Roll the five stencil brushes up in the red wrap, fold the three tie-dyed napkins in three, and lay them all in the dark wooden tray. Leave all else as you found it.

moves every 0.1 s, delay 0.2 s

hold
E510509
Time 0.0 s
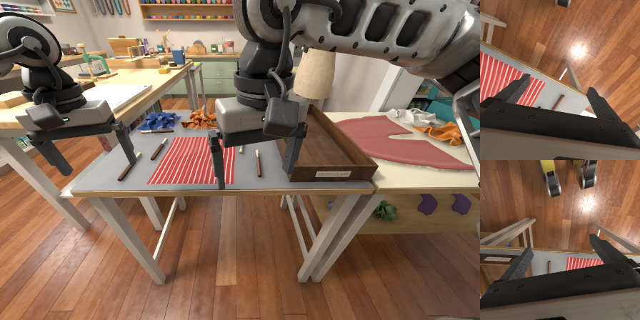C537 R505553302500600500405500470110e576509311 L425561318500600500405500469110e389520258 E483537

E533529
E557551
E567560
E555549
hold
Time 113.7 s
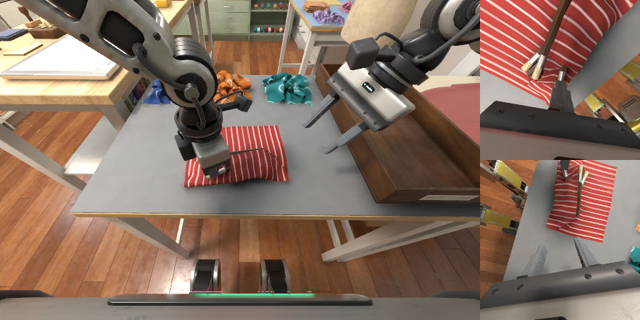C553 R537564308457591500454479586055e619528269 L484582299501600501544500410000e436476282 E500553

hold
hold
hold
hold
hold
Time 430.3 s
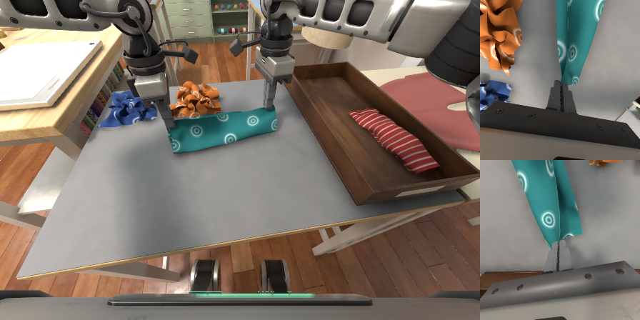C553 R518573349501600494471506595002e571519304 L455573329501600494530494405003e401504287 E500553

R503486494502500501500 L502487495502500500500
R502488495502500501500 L502487496502500500500e499490494
R501491496502500500500 L501490496502500501500
R501492497502500500500 L501493497502500501500
L500496499
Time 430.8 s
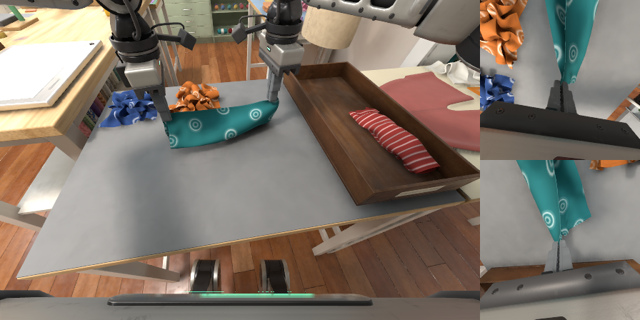C553 R519566346500600499471501596002e575515302 L456566326500600498530499405003e400500284 E500553

L500498500
hold
hold
hold
hold
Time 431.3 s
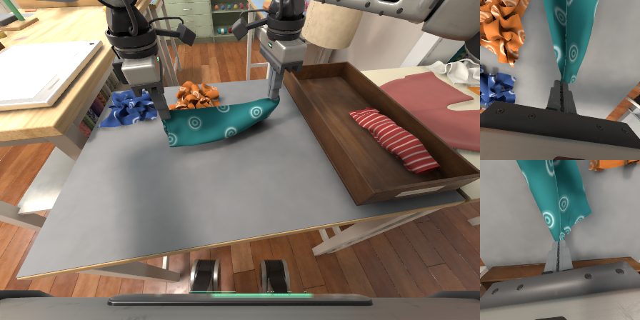C553 R519565346500600499471500596002e576514301 L457565326499600499530500405003e400499283 E500553

hold
R498503500500499500500 L498504500
R496506500 L496507500
R494509501499499500500 L495509500499499499500
R493510501499499500500 L495510500
R493511502499499499500 L494512500499499500500
R493511502499499499500 L493512500499499500500
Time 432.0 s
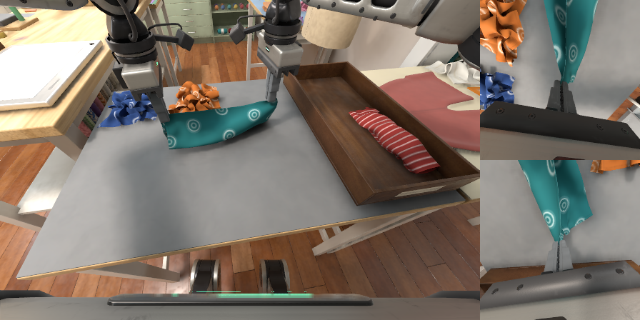C553 R517568346500600498469501595002e573516302 L455568326500600498531498405003e398501283 E500553

R493512502499498500500 L493512500499499499500
R493511502 L494511500499499499500
R493511503499499500500 L494511501499499500500
R492511505499499500500 L493511503499499500500
R492511506499499500500 L493511504499499500500
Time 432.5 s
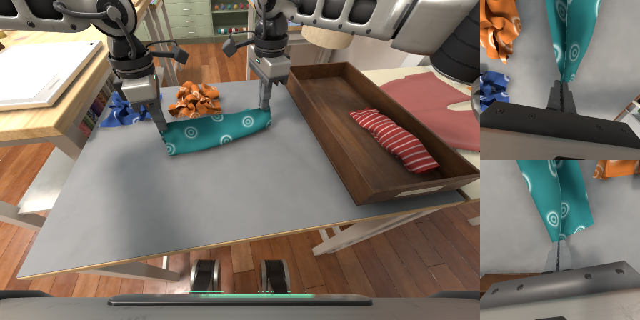C553 R513574347500600497467503594002e569519304 L451574326501600497532496405003e396505283 E500553

R492511507499499500500 L493511505499498500500
R492511508499499500500 L493511506
R492511508499499500500 L493511507499499500500
R493510508499499500500 L494510506499499500500
R494510508 L495510506499499500500
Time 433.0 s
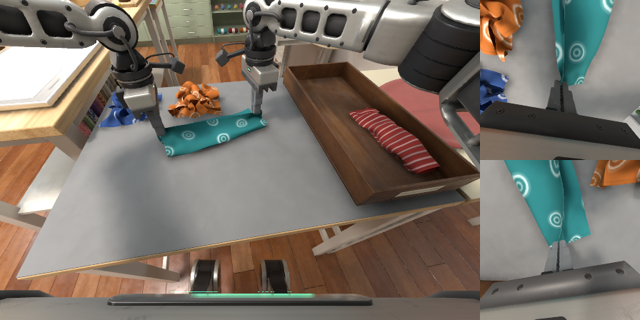C553 R509580351501600494465506593002e561523306 L447580329501600495535495406003e396509284 E500553

R494509508500499500500 L495509506
R495509507 L495509506
R496508506 L496507505
R497506505 L497506504
R498503503
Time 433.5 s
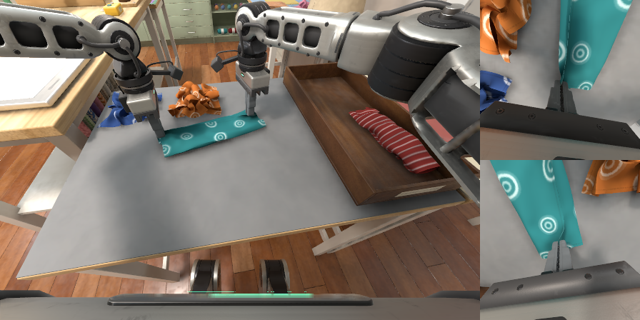C553 R505586355501600493464507593002e554527306 L445586332501600493536493407003e396511286 E500553

hold
L500500500
hold
hold
R499500503500499500500
R498501506500498499500
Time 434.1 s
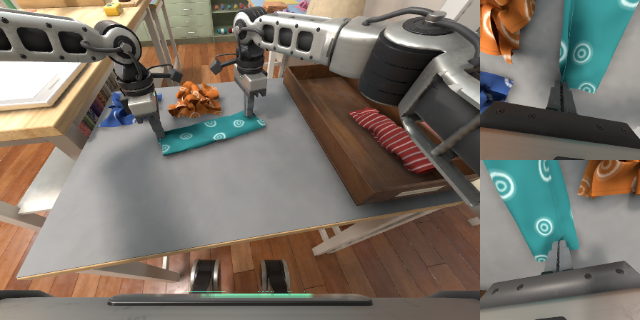C553 R505587356501600493464506593002e552527306 L444587333501600493536493407003e396512286 E500553

R497502506500498499500
R497502505500498500505
R498501503
R499500502500500500512
R498500502
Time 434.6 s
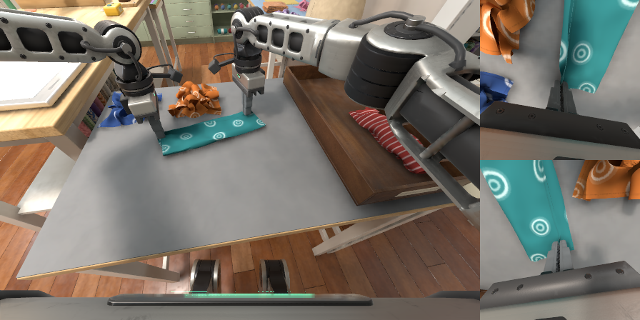C553 R504587359501600493461507592004e547528306 L444587333501600493536493407003e396512286 E500553

R497500503499499500510
R497500505
R496500505499499500510
R497500504
R498500502
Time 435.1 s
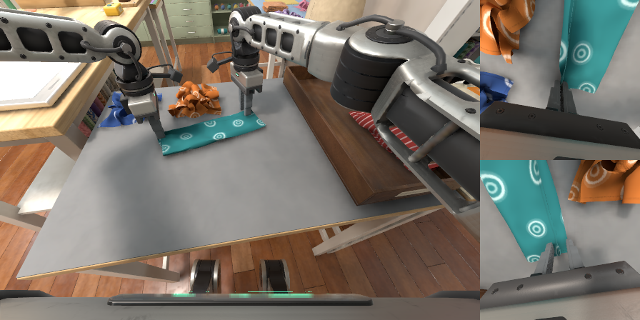C553 R502587361502600492460508591035e540529305 L444587333501600493536493407003e396512286 E500553

R500501501
R500501501
R500502501500499500500
R500503500
R500503500
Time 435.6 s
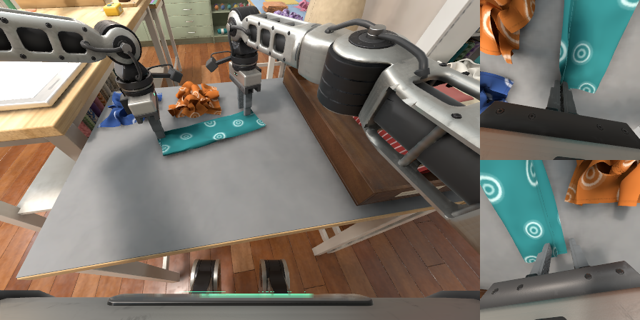C553 R502588362502600492459508591035e537530304 L444587333501600493536493407003e396512286 E500553

R500503500
hold
hold
hold
R500500499
R501500498
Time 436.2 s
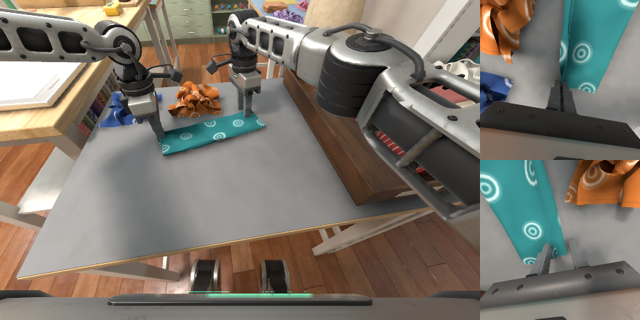C553 R502589362502600492459508591035e537531304 L444587333501600493536493407003e396512286 E500553

R502499497500501500500
hold
R500500499
hold
hold
